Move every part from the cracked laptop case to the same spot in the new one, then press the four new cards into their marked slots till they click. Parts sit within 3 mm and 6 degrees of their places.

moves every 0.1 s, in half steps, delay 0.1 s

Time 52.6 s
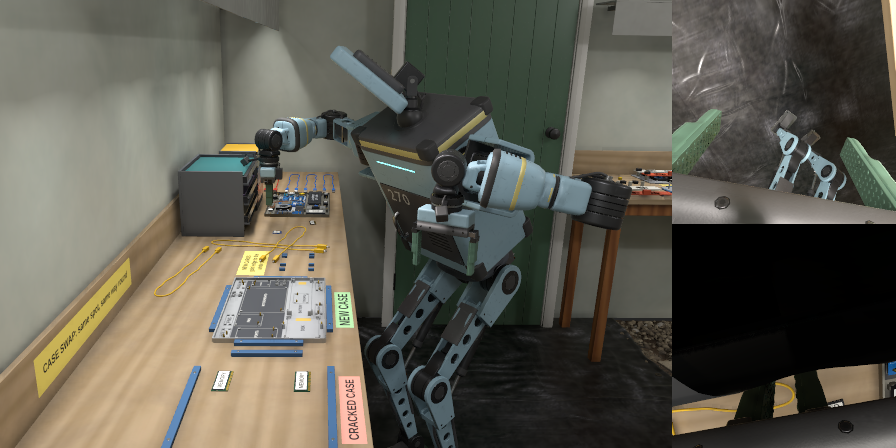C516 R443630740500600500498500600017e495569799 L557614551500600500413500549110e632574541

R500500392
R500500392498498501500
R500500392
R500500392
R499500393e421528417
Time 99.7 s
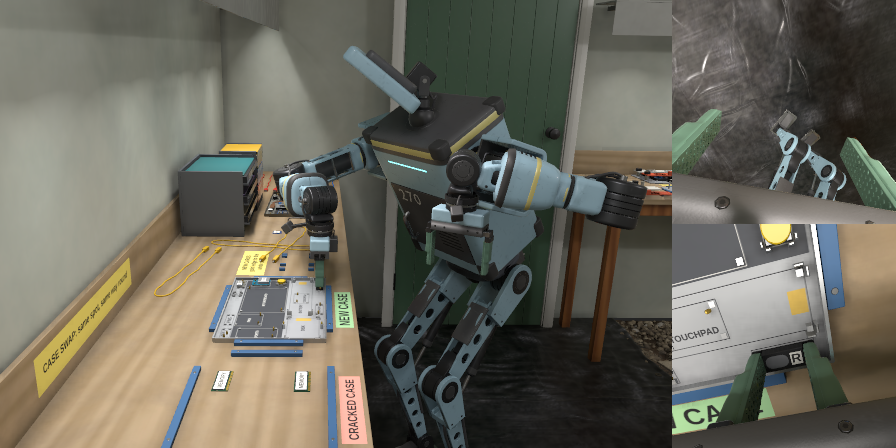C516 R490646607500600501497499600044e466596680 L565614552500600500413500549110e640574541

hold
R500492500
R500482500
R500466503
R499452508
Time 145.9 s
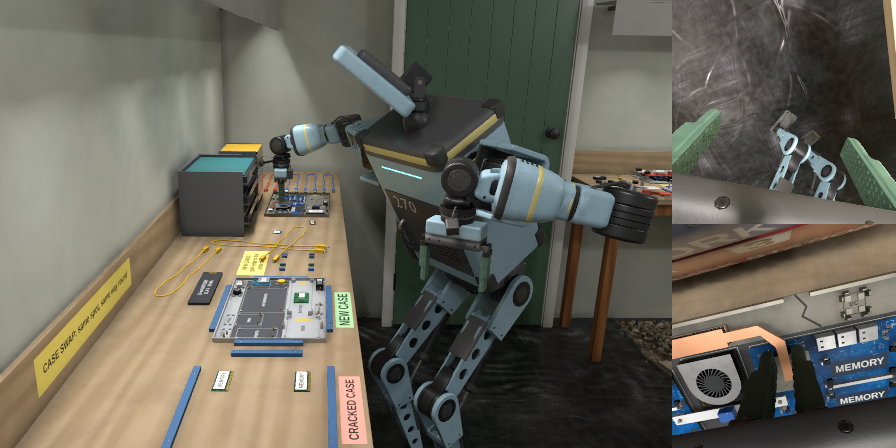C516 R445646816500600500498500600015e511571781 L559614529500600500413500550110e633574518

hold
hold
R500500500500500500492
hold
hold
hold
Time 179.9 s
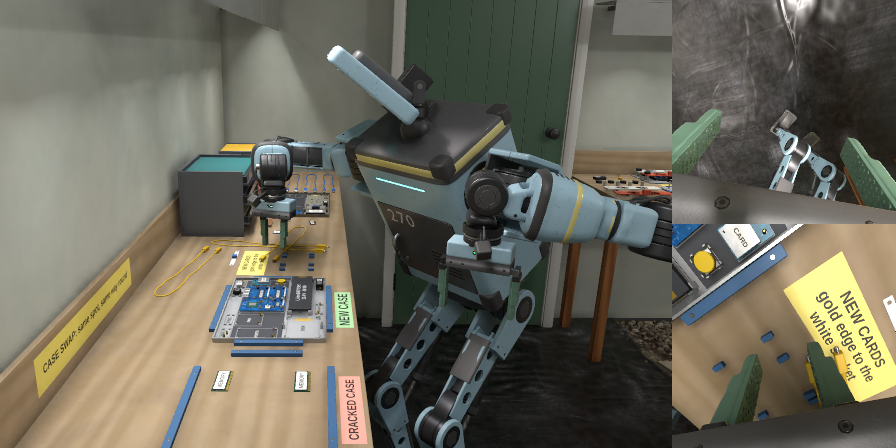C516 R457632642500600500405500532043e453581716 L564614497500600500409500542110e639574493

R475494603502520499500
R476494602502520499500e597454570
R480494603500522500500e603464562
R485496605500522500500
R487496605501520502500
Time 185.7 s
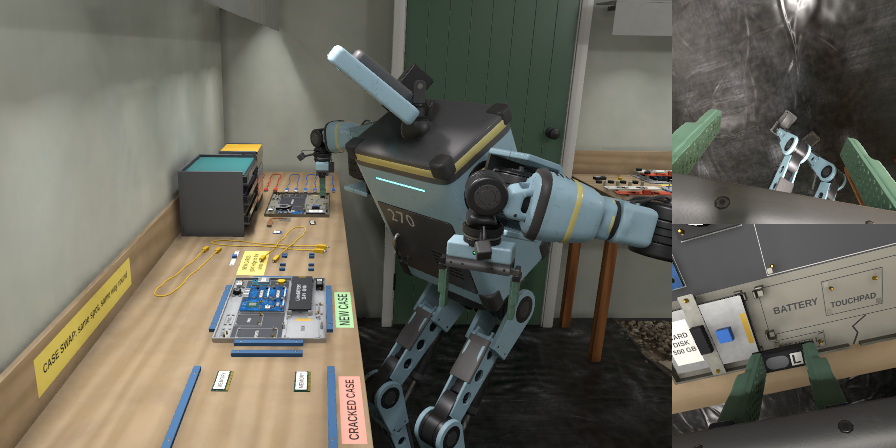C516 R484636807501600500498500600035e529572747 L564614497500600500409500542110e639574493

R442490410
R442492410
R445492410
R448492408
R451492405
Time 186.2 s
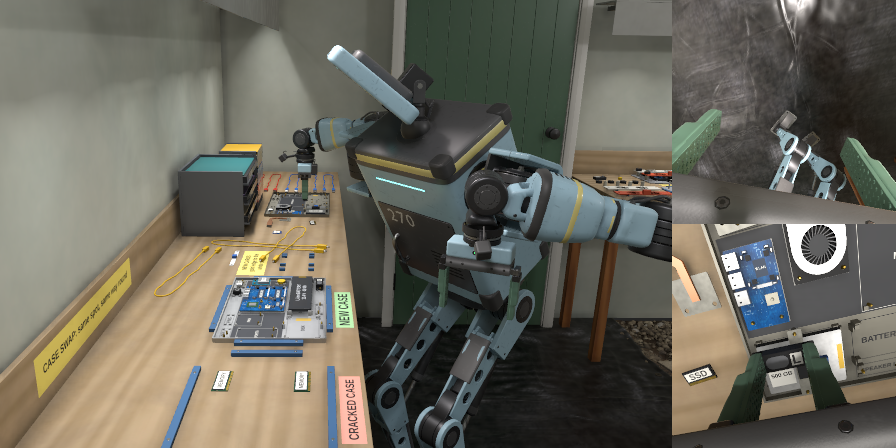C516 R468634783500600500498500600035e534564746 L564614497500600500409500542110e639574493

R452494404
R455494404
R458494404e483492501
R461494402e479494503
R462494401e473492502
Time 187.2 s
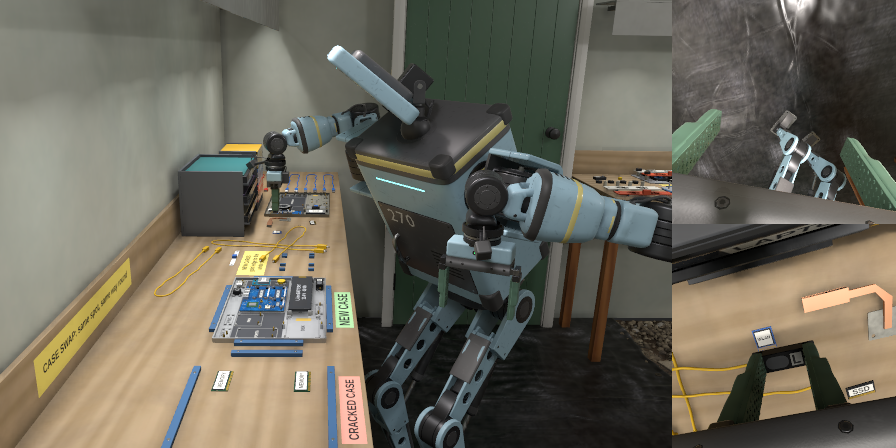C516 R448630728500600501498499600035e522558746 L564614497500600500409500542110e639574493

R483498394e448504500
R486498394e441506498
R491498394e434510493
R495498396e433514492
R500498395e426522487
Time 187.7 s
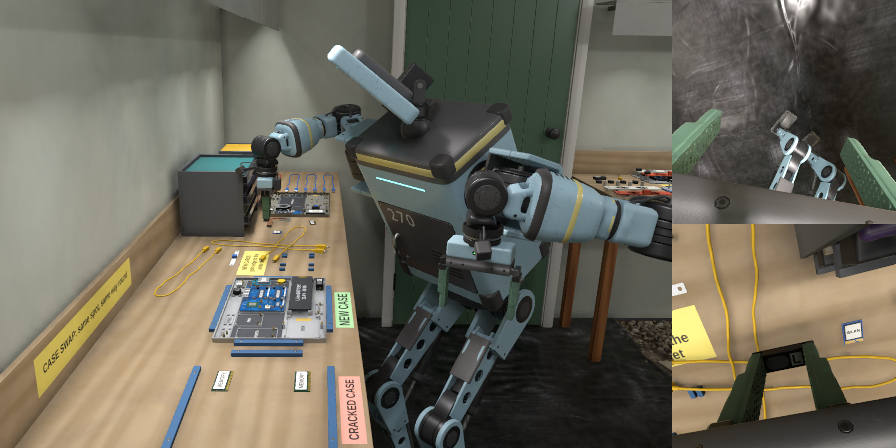C516 R445630699500600501497499600035e507559745 L564614497500600500409500542110e639574493

R503500395
R504500394
R508500396499500498500
R514502396
R518502395
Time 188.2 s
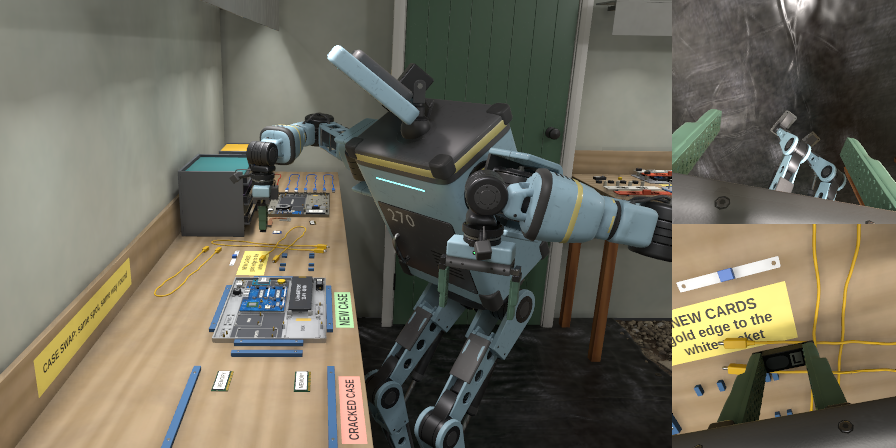C516 R446629671500600501497499600035e484565740 L564614497500600500409500542110e639574493

R522502397
R524502398
R526502399
R531504397e415548407
R535504399
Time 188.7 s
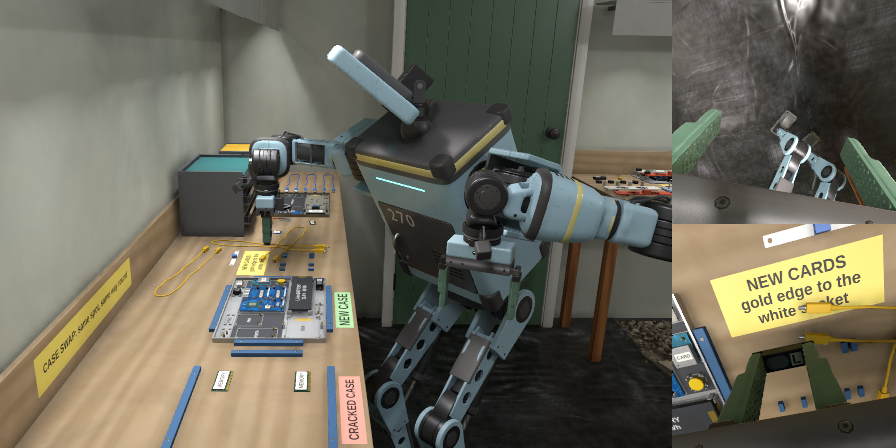C516 R453630643500600501497499600035e458579722 L564614497500600500409500542110e639574493

R536504401
R542504401
R544504404
R546506403
R549506406e476518379
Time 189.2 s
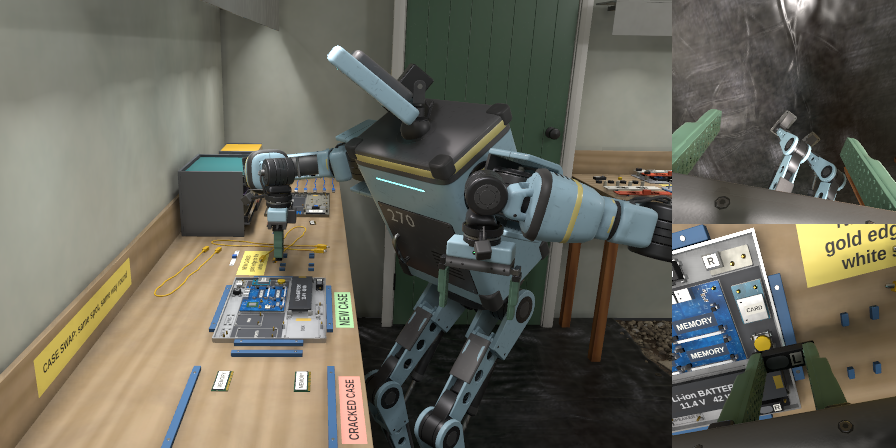C516 R464631616500600501497499600035e441590690 L563614497500600500409500542110e639574493

R550506407e482494384
R553506408e491492384
R555506411e502502385
R557506412499498498500e509494390
R558506414e514482396
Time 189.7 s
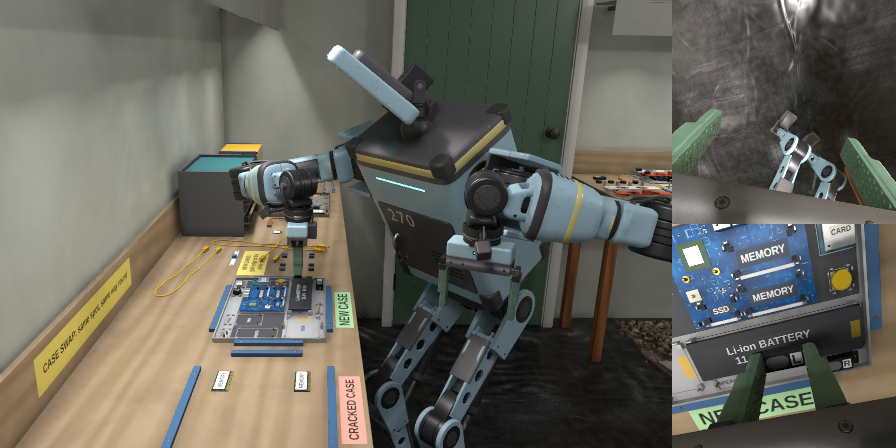C516 R478633591499600501497499600035e438592657 L564614497500600500409500542110e639574493

R555508419e522488402
R545516435
R532524454
R516524476
R506520492
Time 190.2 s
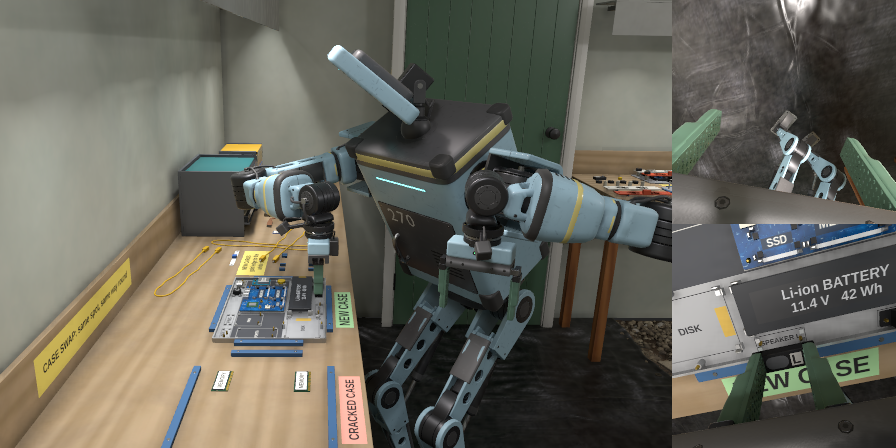C516 R490637573500600501496499600035e443591634 L564614497500600500409500542110e639574493

R502512499
hold
hold
R498510501
R496520501
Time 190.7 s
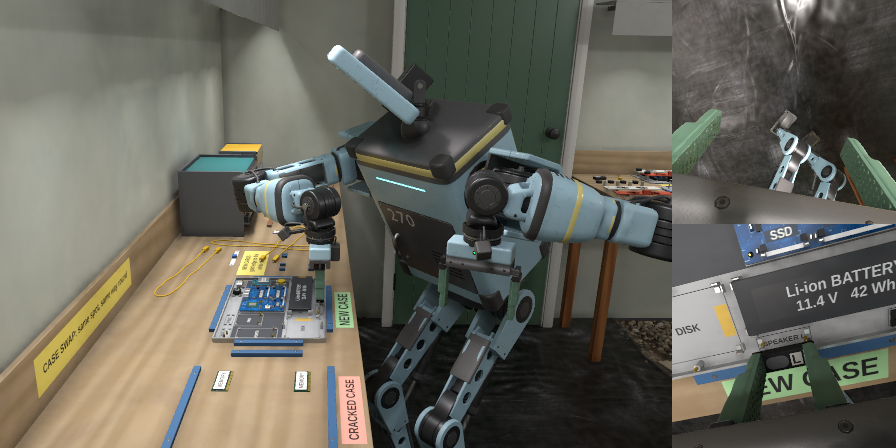C516 R491640572500600500496500600035e444593633 L564614497500600500409500542110e639574493

R496520501
R498516501
R500516500
R502514499
R502512499
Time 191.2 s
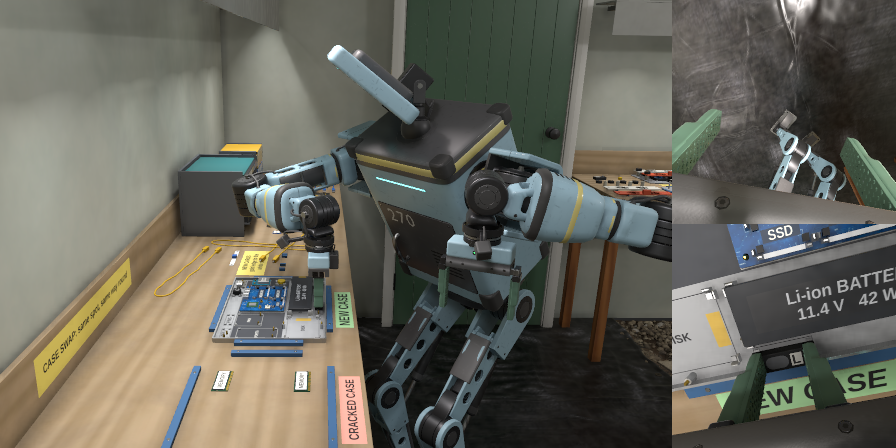C516 R490645573500600501497499600035e444595634 L564614497500600500409500542110e639574493

R500510500
hold
hold
R500502500500500500510
R500502500500500500508
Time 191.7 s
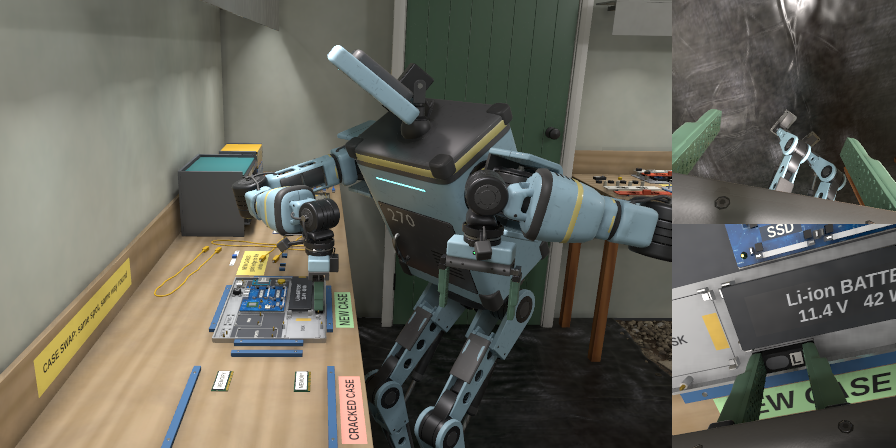C516 R490646573500600501496499600038e444596634 L564614497500600500409500542110e639574493

R500498500
R500488500
R500476500
R497460503
R489450512e489468509
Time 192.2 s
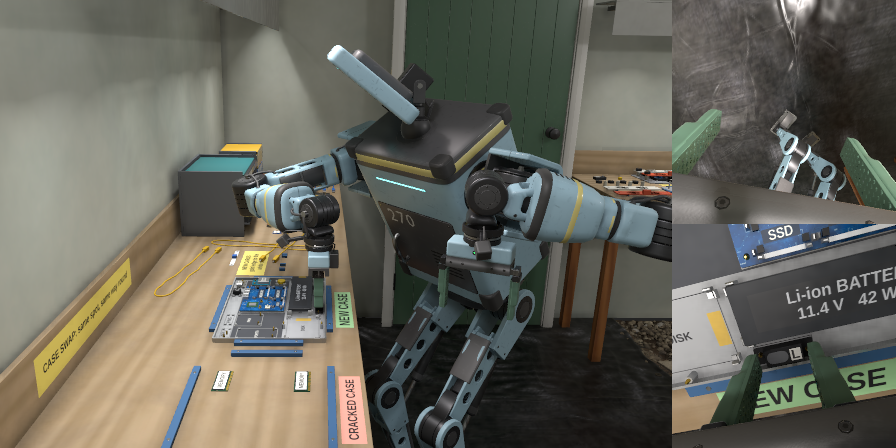C516 R490643573500600501496499600043e444595634 L564614497500600500409500542110e639574493

R463462537e480470541
R437478559501500502472
R425488572
R425490575
R430492578
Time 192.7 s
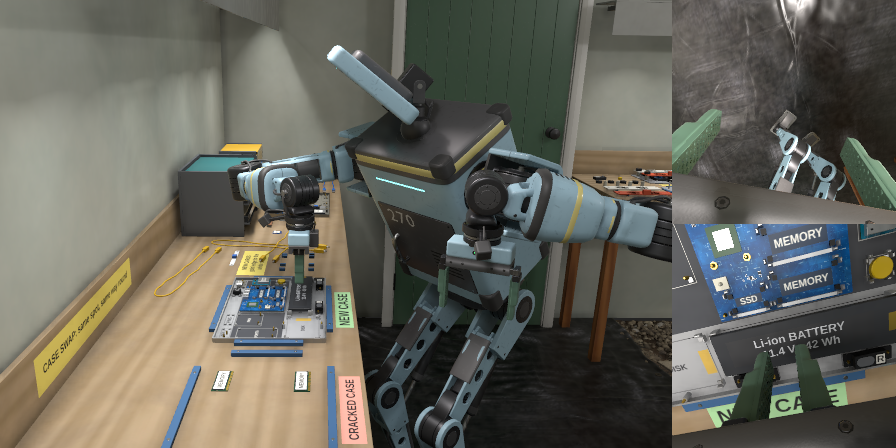C516 R476635586499600501496499600016e438589649 L563614497500600500409500542110e639574493

R434492583
R441492587500500503500e502480614
R446492591
R451492594
R456494596
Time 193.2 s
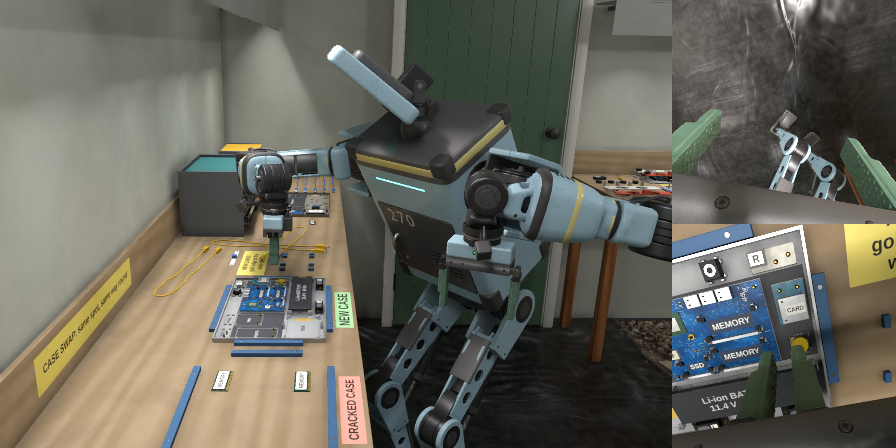C516 R460633610498600500496500600015e438585680 L564614497500600500409500542110e639574493

R461494599501500502500
R468494601
R475494603501500502500
R478496603
R482498605
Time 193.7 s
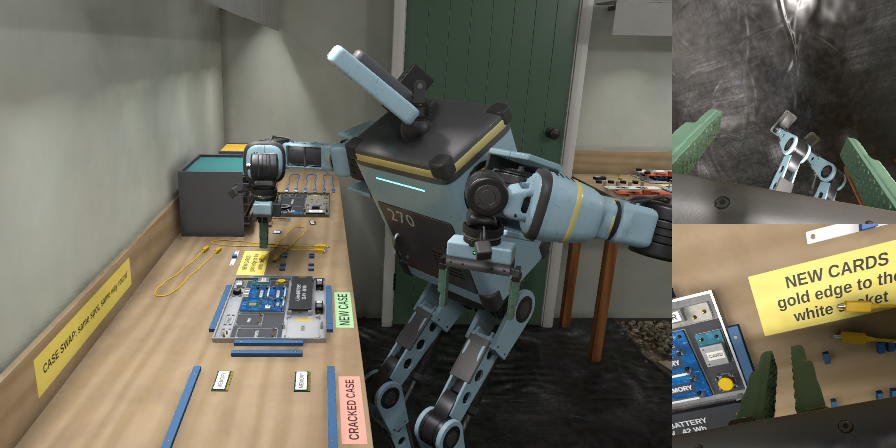C516 R450631637498600500496500600015e450581711 L564614497500600500409500542110e639574493

R487498605501500502500
R493498606
R494498607e605472576
R499500606500500503500
R501502607
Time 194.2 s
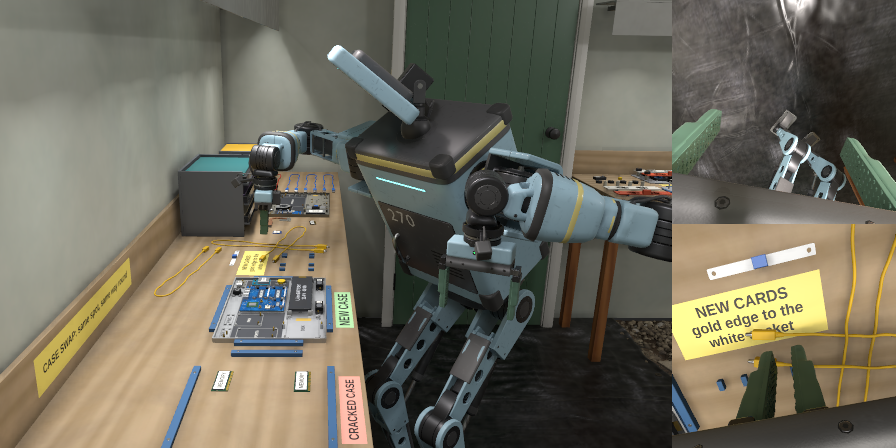C516 R448631666497600500496500600015e476572736 L564614497500600500409500542110e639574493

R503502608
R503502608e604480530
R504502607e596486520
R506502605501500502500e590488513
R507504607e583490508
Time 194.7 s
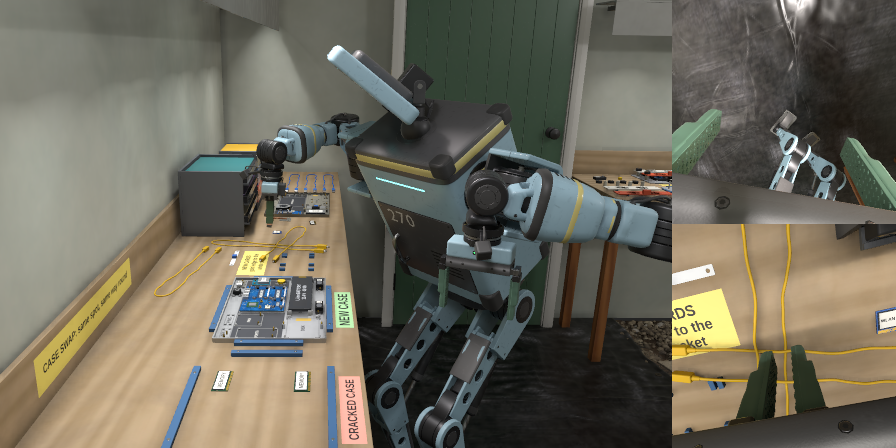C516 R449631696496600500496500600015e505566746 L564614497500600500409500542110e639574493

R507506607501500502500e574494503
R506506605e560496499
R503506605501500502500e551500498
R503506605e540502497
R504508607e533506498
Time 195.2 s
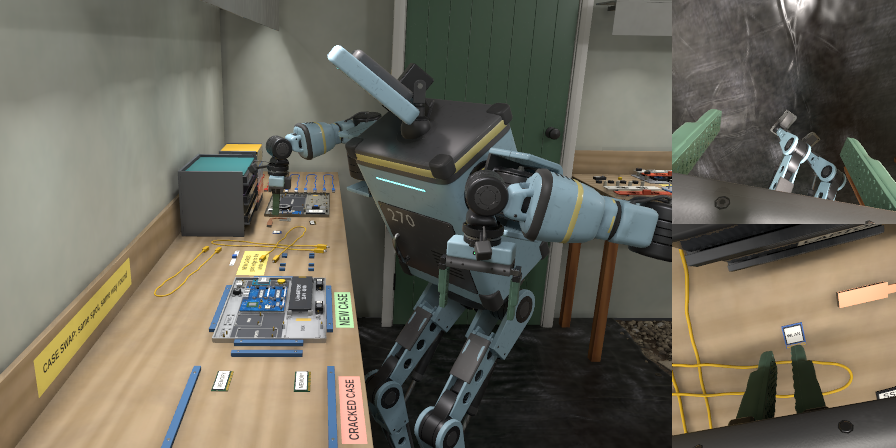C516 R450633725495600500496500600015e524565747 L564614497500600500409500542110e639574493

R501510607501500502500
R497510605
R495510605
R494512597e487516503
R494518579
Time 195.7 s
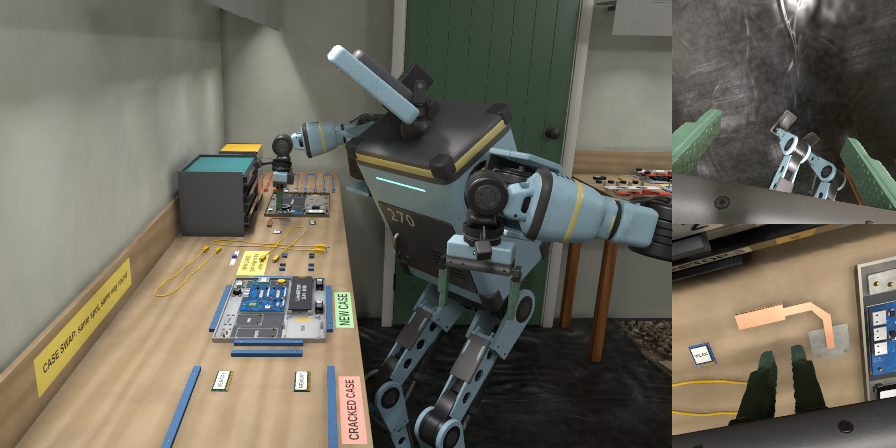C516 R449636754494600499497500600015e529566747 L564614497500600500409500542110e639574493

R494526555501500502500
R496526529
R498520510
R498512501
hold
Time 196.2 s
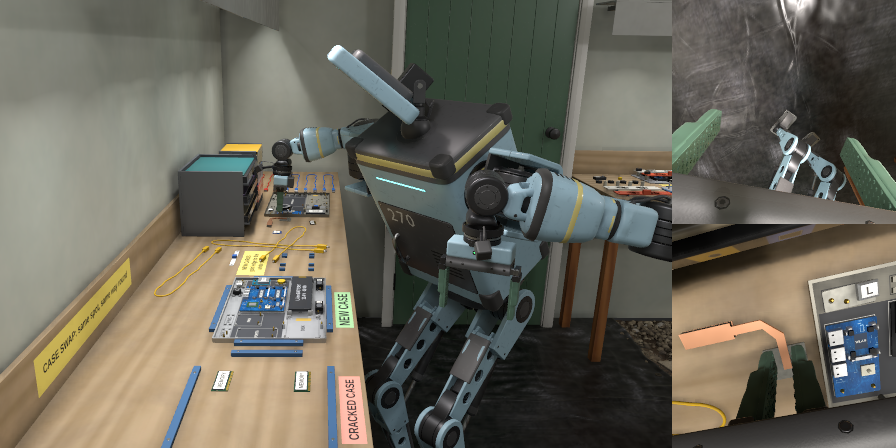C516 R448642764493600500496500600015e526570748 L564614497500600500409500542110e639574493

hold
hold
R500510497
R500520497
R499524498
R500522500
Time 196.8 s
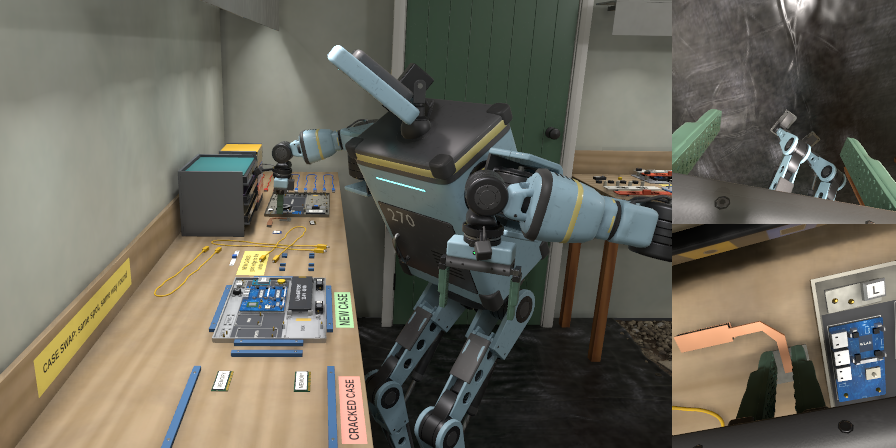C516 R448644764493600500496500600015e525571748 L564614497500600500409500542110e639574493

R500516500
R500514500
hold
hold
R500500500499500498492
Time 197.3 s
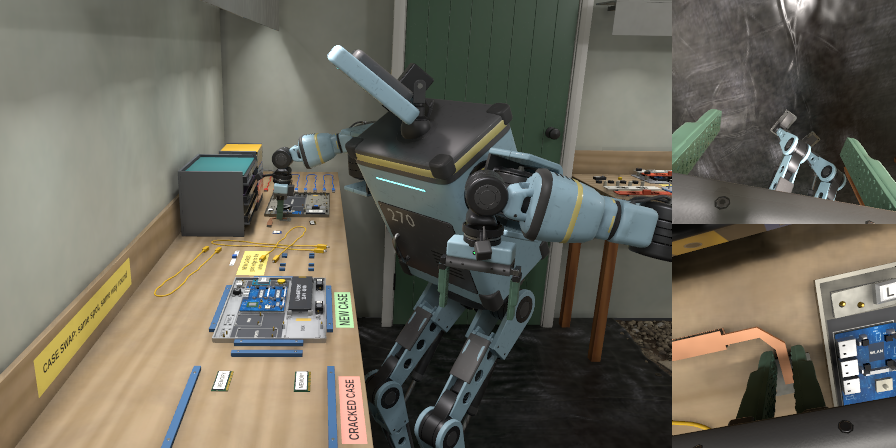C516 R448648764493600500496500600015e524572748 L564614497500600500409500542110e639574493

hold
R500500500500500500500
hold
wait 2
R500488500
R502476499
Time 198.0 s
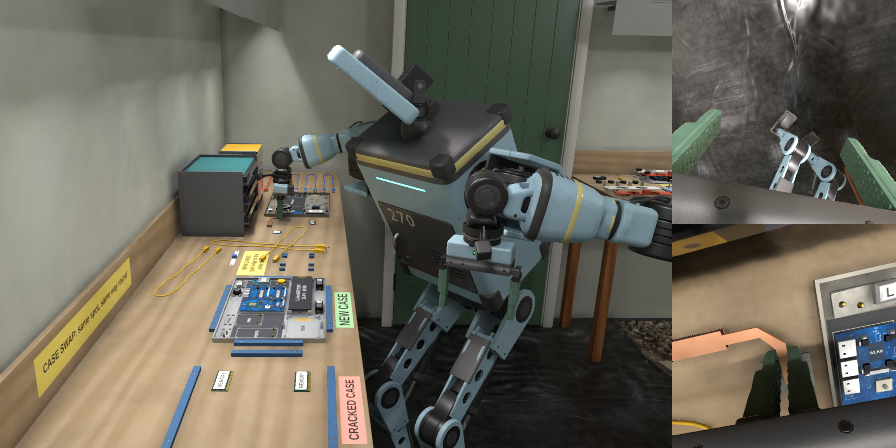C516 R448648764494600500497500600008e524572748 L564614497500600500409500542110e639574493

R500460497
R501450489e512488498
R499456456
R498470420
R498482402
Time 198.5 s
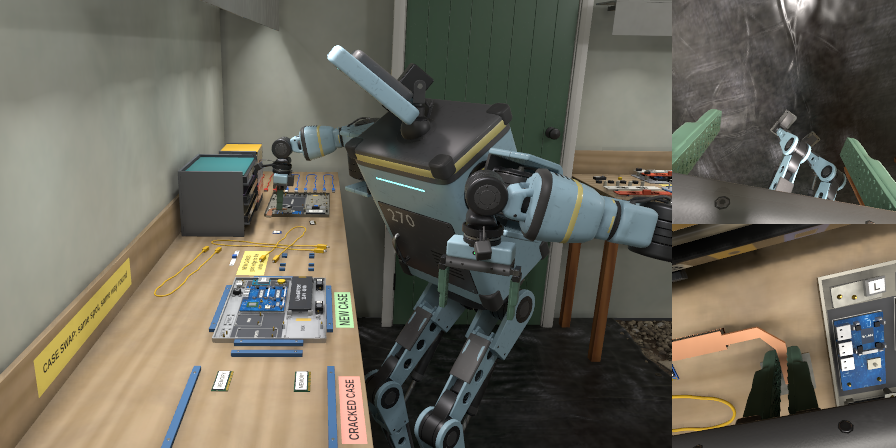C516 R448638759494600500496500600008e527569748 L564614497500600500409500542110e639574493

R500486398499500498500
R499488393e490496501
R498490396499500498500
R498488396
R499490393499500498500
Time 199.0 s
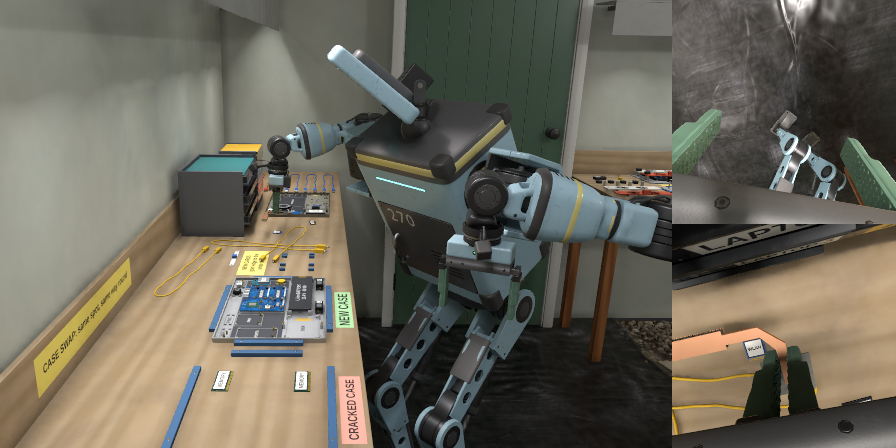C516 R448634732495600500497500600008e525565747 L564614497500600500409500542110e639574493

R499490393e456502501
R498492396499500498500e448508500
R498492396e436506496
R499494393499500498500e427508494
R499496393e418512491
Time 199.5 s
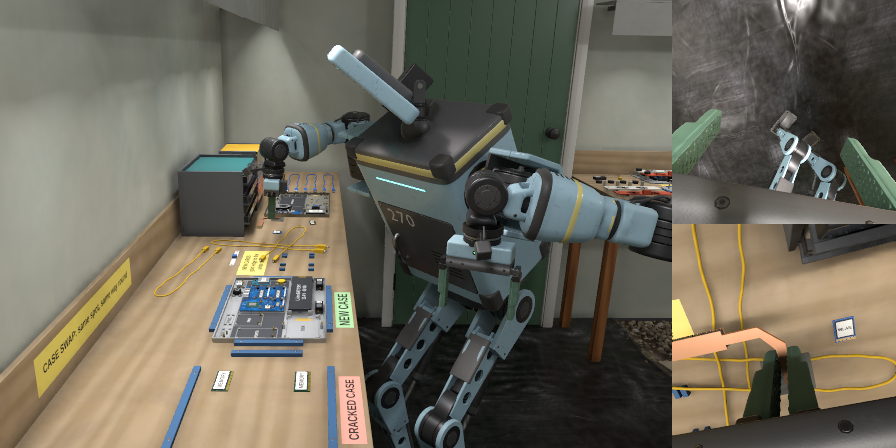C516 R448631703496600500497499600008e512565747 L564614497500600500409500542110e639574493

R498496396499500498500e409518483
R500496395
R500496395499500498500
R500496395
R499498393499500498500
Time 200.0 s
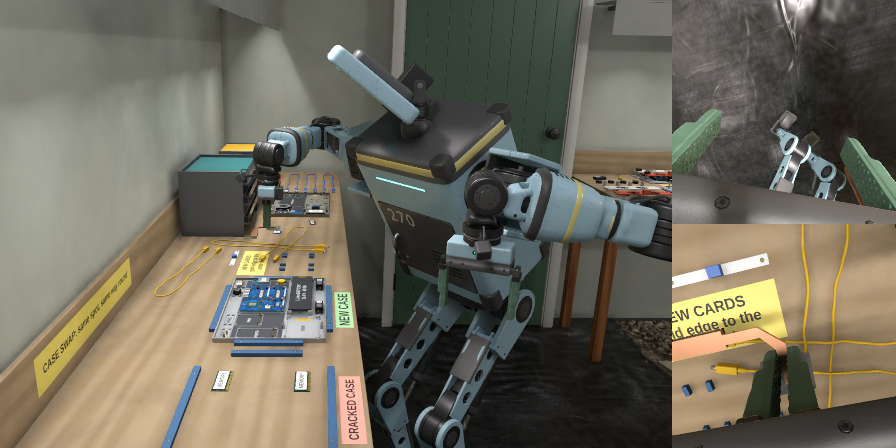C516 R448630674497600501497499600008e487569741 L564614497500600500409500542110e639574493

R498500396
R500500395499500498500
R500500395
R499502393499500498500
R500504395e424524399
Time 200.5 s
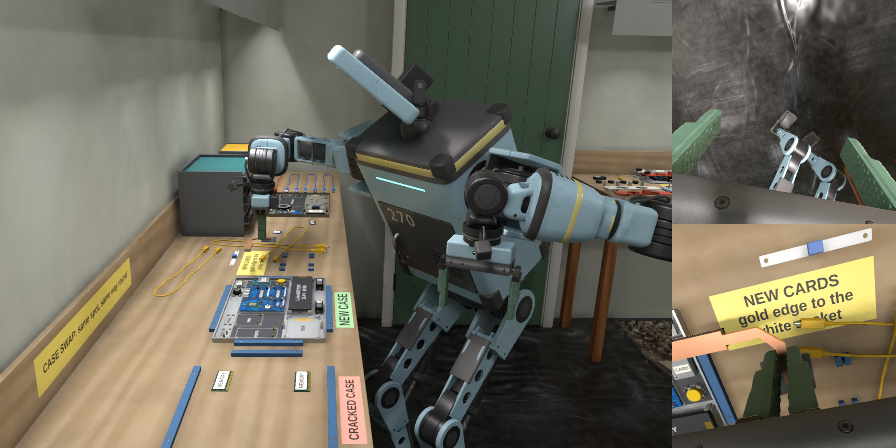C516 R448630645498600501497499600008e458578721 L564614497500600500409500542110e639574493

R500504395
R500502395500500500500
R500504395
R498506396499500498500
R500506398
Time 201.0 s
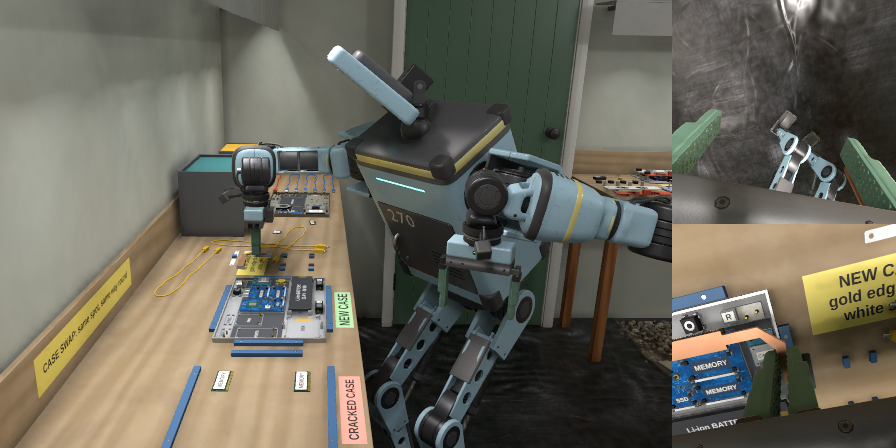C516 R448631616498600501497499600008e441584692 L563614497500600500409500542110e639574493

R501508397499500498500e483508396
R500508395e490506396
R498508399e497504400
R499510406e502502409
R499516425499500498500
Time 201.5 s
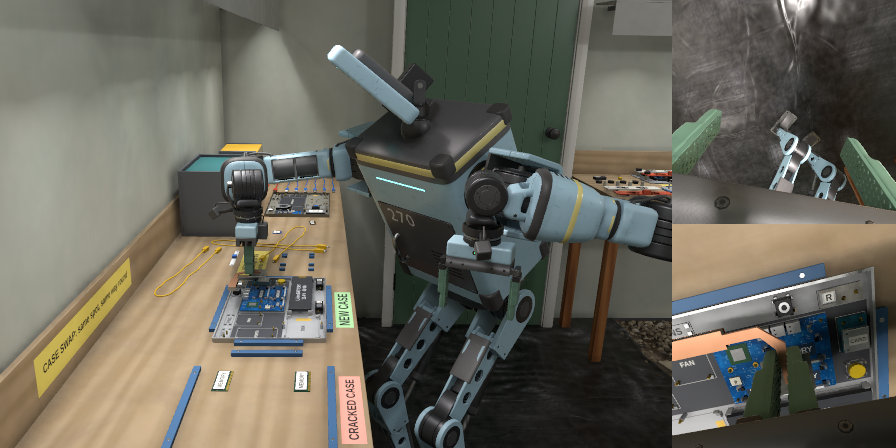C516 R448633588500600501497499600008e437587663 L564614497500600500409500542110e639574493

R500524445
R499526472
R499522490
R499512498
hold
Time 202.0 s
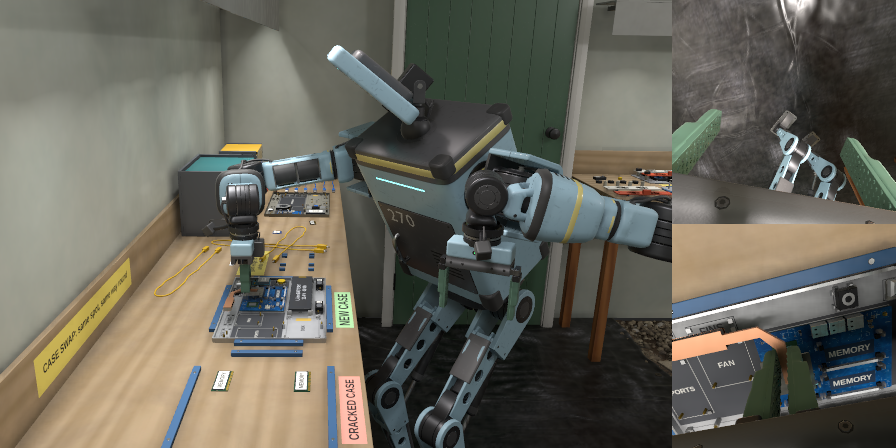C516 R448639575501600501497499600008e438589651 L563614497500600500409500542110e639574493

hold
hold
R500510500
R500518500
R500520500
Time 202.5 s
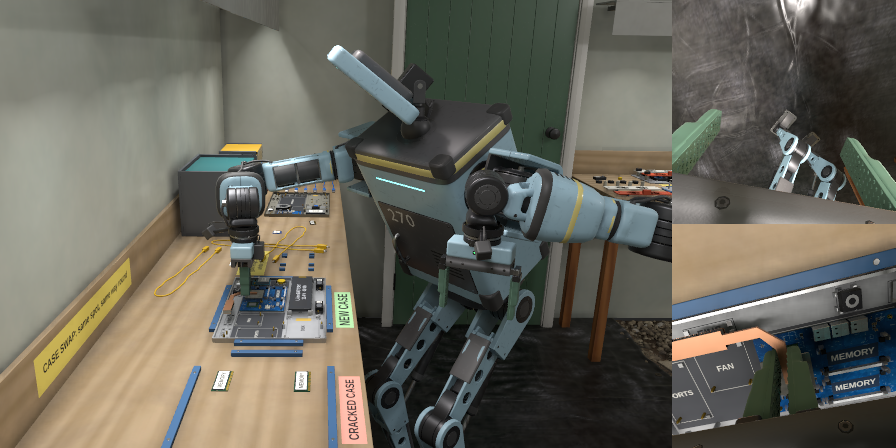C516 R448641575501600501497499600008e438590651 L564614497500600500409500542110e639574493

R500518500
R500516500
R500514500
R500512500
R500510500
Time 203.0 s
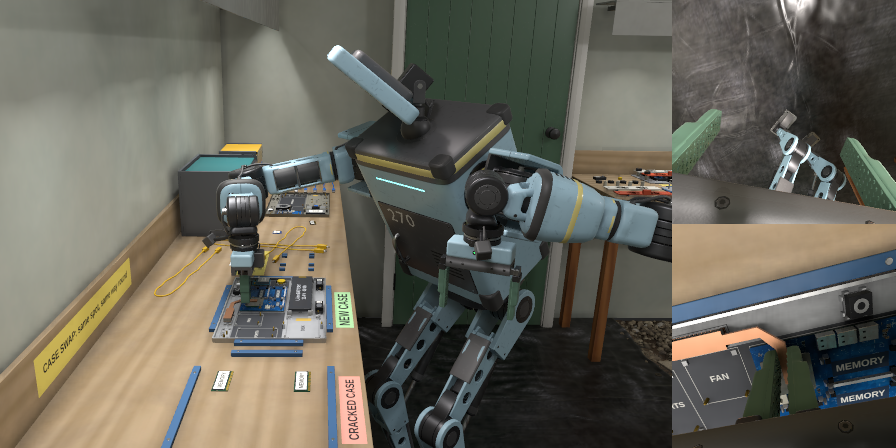C516 R448645575501600501497499600008e439592651 L564614497500600500409500542110e639574493

hold
hold
hold
R500500500501500502507
hold
hold
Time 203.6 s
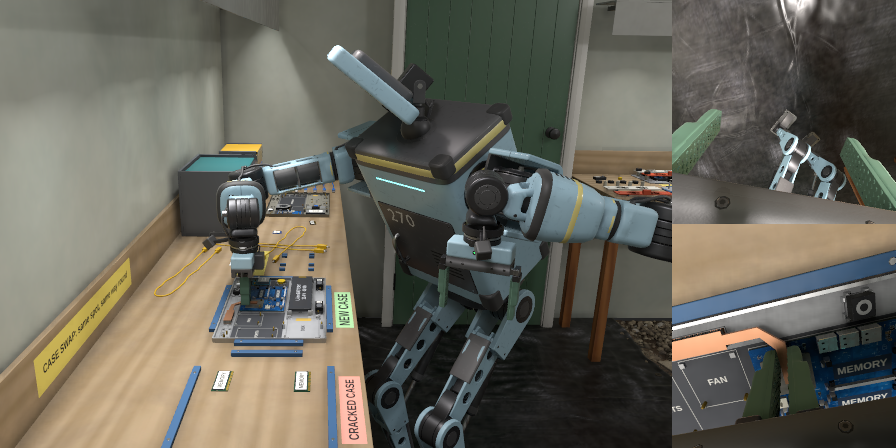C516 R448646575500600501497499600015e439593651 L564614497500600500409500542110e639574493

hold
R500494500
R500484500
R500468503
R498454507
R491456529
